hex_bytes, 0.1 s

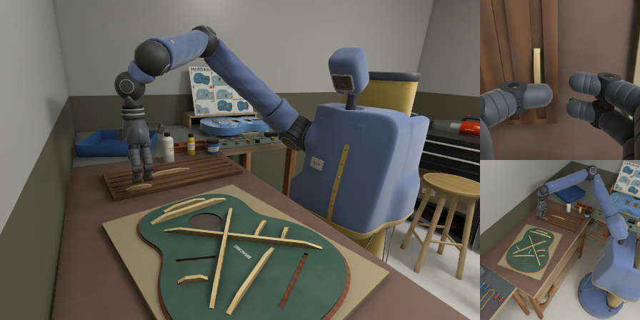R -284 321 725, 3 100 -5, 50 -6 -86, 14, tips 0 -19 158, 15 18 161, -15 18 161. Base. Camera 377, 1 33 94, 100 -3 0

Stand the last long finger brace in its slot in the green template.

80479E83F8098077EBE6E800800800800800800800800800800800800
